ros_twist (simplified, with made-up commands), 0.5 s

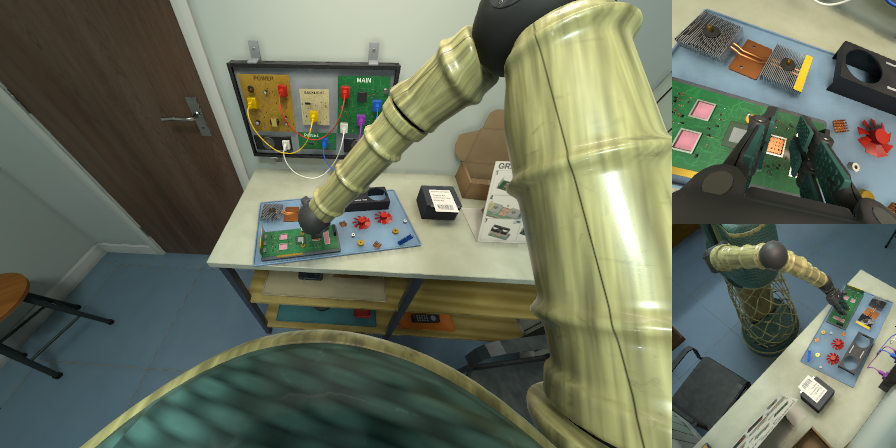R 624 239 77, 54 24 -81, 41 -91 0, 27. Camera 126 22 680, 65 18 -74, 27 -96 0

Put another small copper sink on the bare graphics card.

twist: {linear: {x: 0.136, y: -0.095, z: 0.055}, angular: {x: 0.04, y: -0.05, z: 0.49}}
gripper: {position: 0.045}
